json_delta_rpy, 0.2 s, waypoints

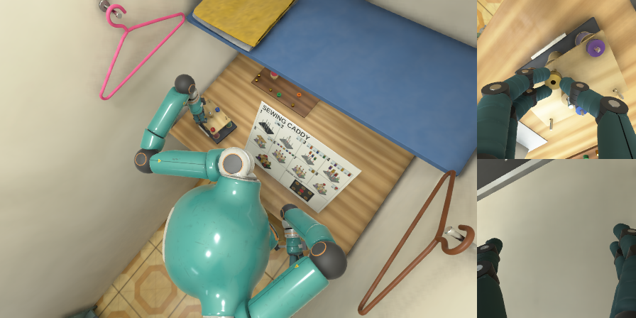R 267 -113 109, 17 -99 -1, 35 7 -93, 126, tips 0 -75 146, 12 74 147, -12 74 147. L -172 502 122, 1 -3 -100, -18 98 -3, 9, tips 0 12 145, 12 -15 146, -12 -13 146. Base. Camera 162 35 1073, -15 28 -95, 99 10 -13

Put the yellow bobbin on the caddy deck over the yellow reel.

{"right": {"position": {"x": -0.1, "y": -0.1, "z": 0.0}, "rotation": {"roll": 0.2, "pitch": -0.2, "yaw": 0.2}}, "left": {"position": {"x": 0.0, "y": 0.0, "z": -10.2}, "rotation": {"roll": 0.0, "pitch": 0.1, "yaw": 0.1}, "grip": 0.00, "thumb": {"thumb_x": 0.0, "thumb_y": -9.4, "thumb_z": -4.0}, "index": {"index_x": 0.0, "index_y": 7.9, "index_z": -2.7}, "middle": {"middle_x": 0.0, "middle_y": 6.6, "middle_z": -3.2}}, "base": {"forward": -0.2, "left": 0.3, "turn_left": 0.0}}
